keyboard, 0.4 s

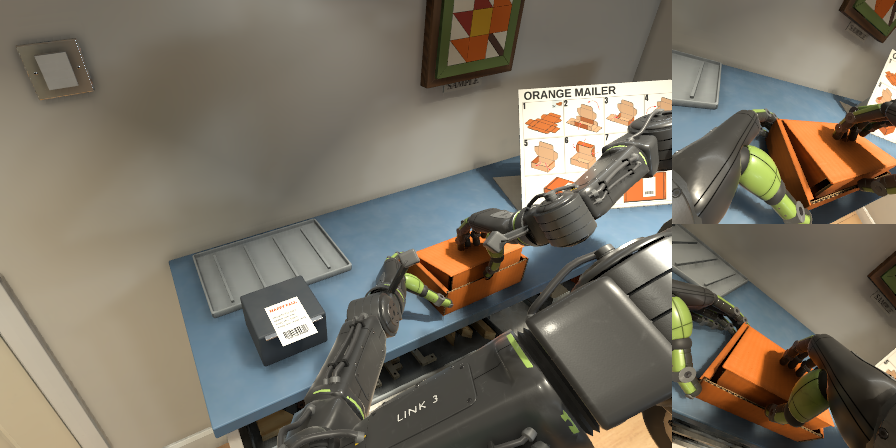R 244 539 638, -8 98 19, -40 -20 89, 59, tips 14 9 124, 21 81 125, 4 84 125, -13 77 122, -27 80 109. L 152 579 622, 79 49 37, 43 0 -90, 96, tips 14 22 118, 21 -115 118, 4 -114 121, -12 -109 120, -28 -108 100. Base. Camera 620, -2 58 82, 100 4 0

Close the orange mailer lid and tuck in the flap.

R> d5 f4 s11 k7 q1 l4 x13 thumb 0 -2 0 middle 0 -2 0 ring 0 -3 0 little 0 -4 0
